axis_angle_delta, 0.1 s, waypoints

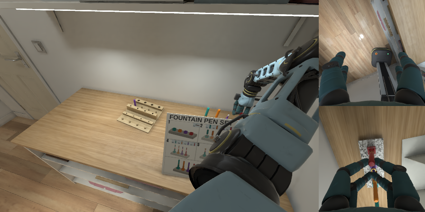R 137 -726 142, -1 0 -100, -42 91 1, 7, tips 18 -12 130, 19 11 131, -19 5 130, -19 -4 130. L 509 213 340, 0 0 -100, 0 -100 0, 112, tips 19 66 131, 19 -66 131, -19 -66 131, -19 66 131. Base. Head -46 41. Camera 111 -62 634, 52 -54 -66, -72 -70 0

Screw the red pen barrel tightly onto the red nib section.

right position: 0.2 -0.7 -0.1; rotation: -0.01 -0.01 -1.00 20.6; gripper: 0.0; thumb: 0.0 2.5 -1.4; index: 0.0 -3.8 -2.6; middle: 0.0 -3.3 -2.6; ring: 0.0 3.4 -2.7
left position: 0.0 -0.1 0.0; rotation: -0.66 -0.75 -0.01 0.1
base: 0.0 0.0 0.0
head: 1.0 -0.1
